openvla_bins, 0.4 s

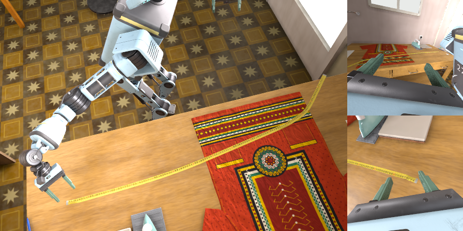R -463 329 1252, 51 77 39, -73 62 -28, 70. L 255 -517 1423, -8 91 -40, -98 0 20, 110. Camera 1319, -6 -47 -88

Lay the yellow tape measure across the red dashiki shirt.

121 94 103 123 134 126 162 128 128 128 128 128 128 255
